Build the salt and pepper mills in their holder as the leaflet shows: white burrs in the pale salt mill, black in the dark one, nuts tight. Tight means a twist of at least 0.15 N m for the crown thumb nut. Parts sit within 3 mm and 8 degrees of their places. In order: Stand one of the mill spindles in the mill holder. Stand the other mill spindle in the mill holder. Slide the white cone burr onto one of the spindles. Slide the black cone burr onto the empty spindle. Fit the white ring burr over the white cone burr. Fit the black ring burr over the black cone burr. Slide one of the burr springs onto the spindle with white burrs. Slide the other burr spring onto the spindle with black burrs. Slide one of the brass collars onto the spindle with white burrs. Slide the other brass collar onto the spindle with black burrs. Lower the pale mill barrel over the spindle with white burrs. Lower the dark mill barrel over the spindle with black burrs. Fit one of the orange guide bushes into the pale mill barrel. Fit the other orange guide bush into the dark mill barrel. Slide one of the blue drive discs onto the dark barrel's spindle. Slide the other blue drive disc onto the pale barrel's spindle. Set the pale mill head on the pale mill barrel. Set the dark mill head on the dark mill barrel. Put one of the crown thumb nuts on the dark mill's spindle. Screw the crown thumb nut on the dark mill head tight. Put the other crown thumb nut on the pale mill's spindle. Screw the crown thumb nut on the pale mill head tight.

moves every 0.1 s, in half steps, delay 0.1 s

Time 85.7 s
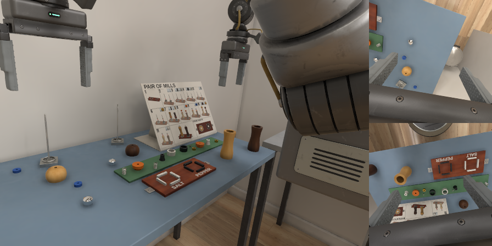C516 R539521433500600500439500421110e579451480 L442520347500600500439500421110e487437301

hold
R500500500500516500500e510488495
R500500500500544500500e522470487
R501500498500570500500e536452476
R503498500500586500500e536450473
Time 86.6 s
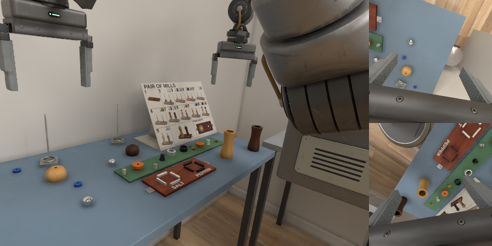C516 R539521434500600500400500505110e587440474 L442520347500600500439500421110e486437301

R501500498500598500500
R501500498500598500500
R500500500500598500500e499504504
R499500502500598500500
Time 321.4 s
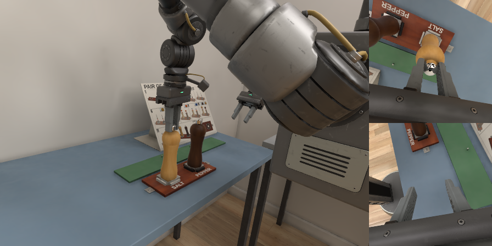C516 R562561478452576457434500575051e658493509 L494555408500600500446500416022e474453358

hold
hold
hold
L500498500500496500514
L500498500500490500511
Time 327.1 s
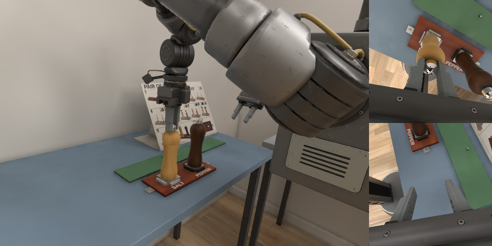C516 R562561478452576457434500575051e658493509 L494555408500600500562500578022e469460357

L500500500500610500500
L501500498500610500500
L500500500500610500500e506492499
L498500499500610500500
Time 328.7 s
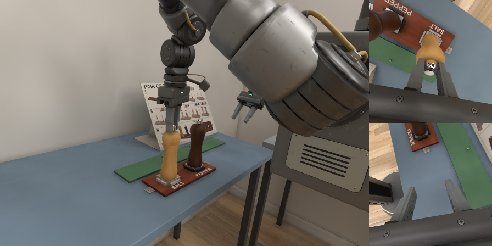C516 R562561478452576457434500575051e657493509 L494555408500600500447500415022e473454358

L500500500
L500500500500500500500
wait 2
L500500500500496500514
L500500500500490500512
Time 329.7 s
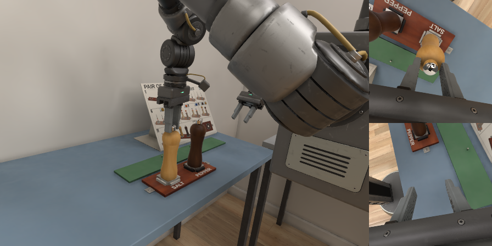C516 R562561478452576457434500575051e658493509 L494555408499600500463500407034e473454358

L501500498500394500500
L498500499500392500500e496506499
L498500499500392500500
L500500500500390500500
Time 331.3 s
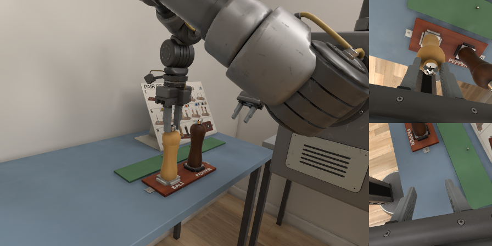C516 R562561478452576457434500575051e658493509 L494555408500600500542500591034e468461357

L498500499500390500500
L501500498500392500500
L501500498500390500500
L500500500498392499500e499506504
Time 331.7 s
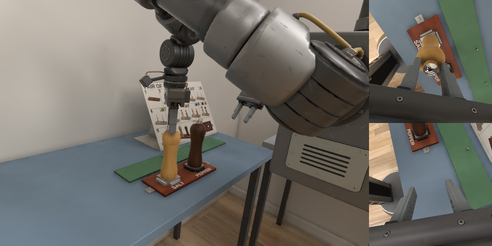C516 R562561478452576457434500575051e657493509 L494555408500600501466499594034e467463357

L500500500498390499500
L500498500500392500500
L500500500500392500500e497506501
L500500500500390500500
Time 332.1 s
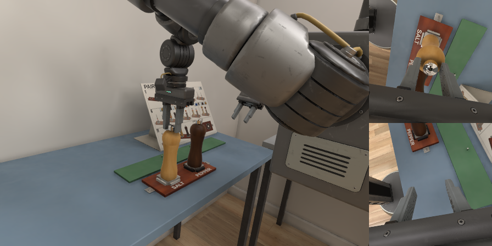C516 R562561478452576457434500575051e658493509 L494555408500600500410500543034e466464357

L500500500500390500500
L500500500500398500500
L500500500500434500500
hold
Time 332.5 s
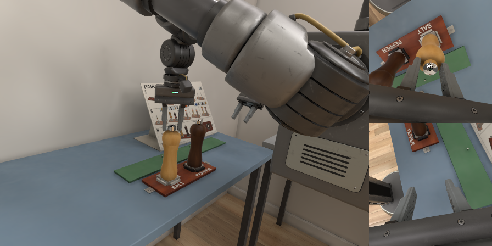C516 R562561478452576457434500575051e658493509 L494555408500600500404500471034e465466357

hold
hold
L501500498500504500466
L500500500500510500500e503492499
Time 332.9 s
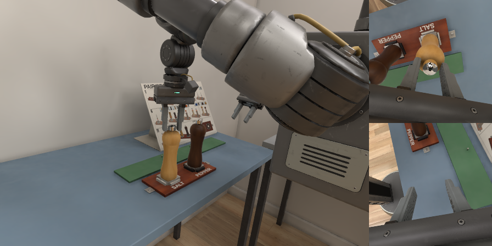C516 R562561478452576457434500575051e658493509 L494555408499600500406500467034e465466357

L500500500500522500500
L500500500500538500500
L500500500500566500500
L500500500500594500500e506492499
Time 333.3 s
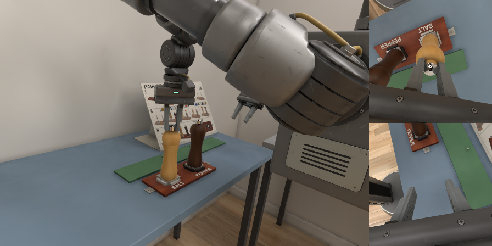C516 R562561478452576457434500575051e657493509 L494555408499600500401500487022e466465357

L500500500500608500500
L500500500500614500500
L500500500500614500500e504492501
L500500500500612500500
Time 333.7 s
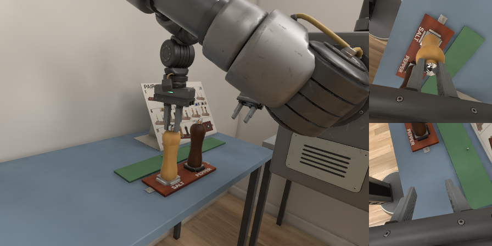C516 R562561478452576457434500575051e658493509 L494555408500600500420500559022e467463357

L501498498500614500500
L500498500500612500500e507490500
L500500500500614500500
L500498500500612500500
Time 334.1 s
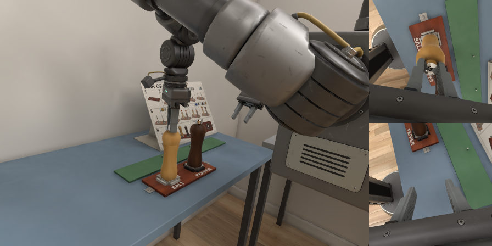C516 R562561478452576457434500575051e658493509 L494555408500600500487500599022e468461357

L501498498500614500500e507490500
L500498500500614500500
L501498498500612500500
L501498498500614500500e506488502
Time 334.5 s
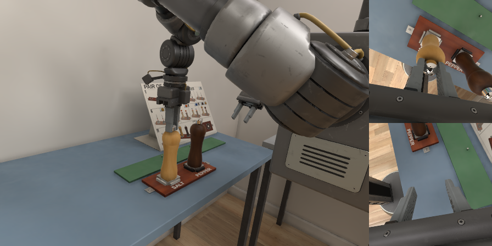C516 R562561478452576457434500575051e658493509 L494555408500600500562500578022e469460357

L500498500500614500500
L500498500500612500500
L500498500500612500500e508490498
L500498500500614500500
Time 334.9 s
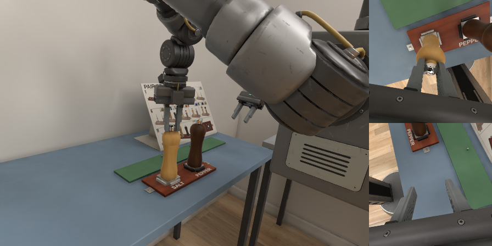C516 R562561478452576457434500575051e657493509 L494555408500600500600500509022e470458358

L499498497500614500500
L501500498500614500500e506490499
L501500498500614500500
L500500500500616500500
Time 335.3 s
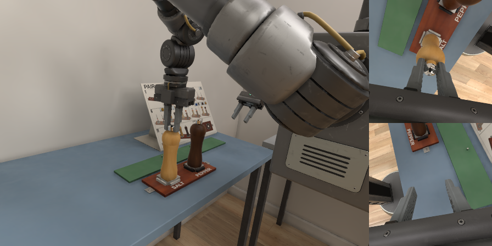C516 R562561478452576457434500575051e658493509 L494555408499600500576500435023e472456358

L500500500501616498500e506490499
L500500500500610500500
L498498499500586500500
L500498500500556500500
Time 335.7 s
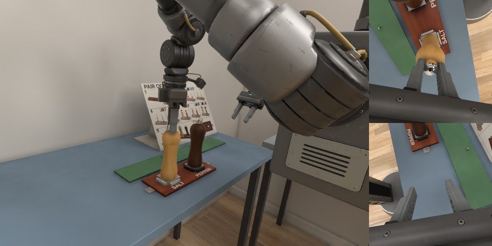C516 R562561478452576457434500575051e657493509 L494555408499600500508500400023e473455358

L500498500500528500500
hold
hold
L501500498500502500515
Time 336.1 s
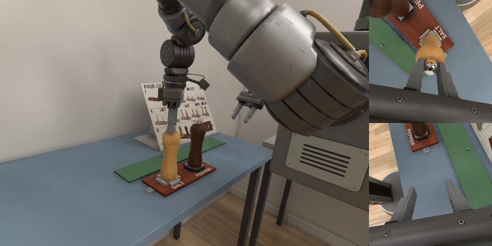C516 R562561478452576457434500575051e657493509 L494555408499600500491500400023e473455358

L501500498500502500513
hold
hold
hold
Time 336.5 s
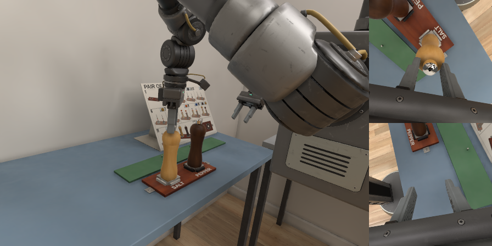C516 R562561478452576457434500575051e657493509 L494555408499600500490500400036e473455358

hold
L498480496
L495458489
L488440472
L479436454e506462429
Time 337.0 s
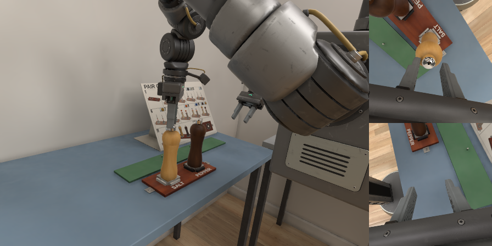C516 R562561478452576457434500575051e657493509 L493548406499600500490500400036e473450352

L470440438e501466413
L468450430e499476410
L469464435e497486420
L475476449e497492437
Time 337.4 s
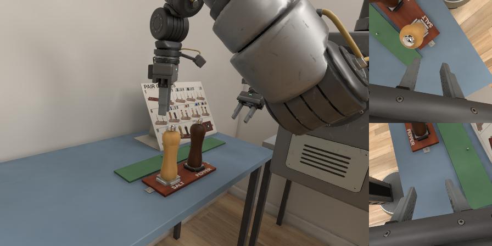C516 R562561478452576457434500575051e658493509 L487538392499600501490501400036e473445334

L482484463e498496457
L488490475e499498470
L495496487e500498486
hold
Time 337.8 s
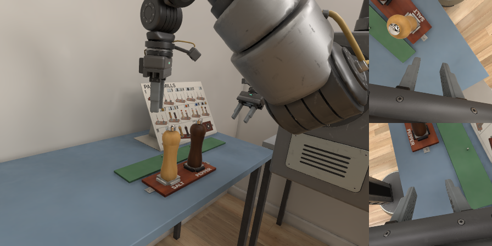C516 R562561478452576457434500575051e658493509 L484535387499600500490500400036e473445327

hold
hold
hold
hold
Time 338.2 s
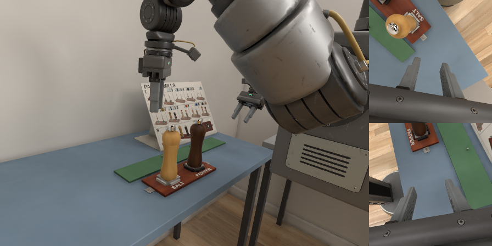C516 R562561478452576457434500575051e658493509 L484535387499600500490500400036e473445328

hold
hold
hold
hold
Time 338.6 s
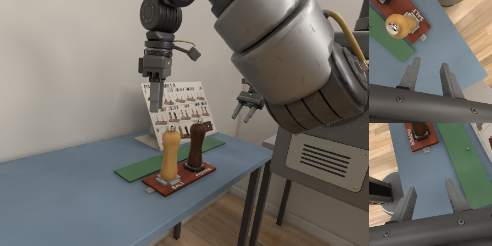C516 R562561478452576457434500575051e657493509 L484535387499600500490500400036e473445328

done
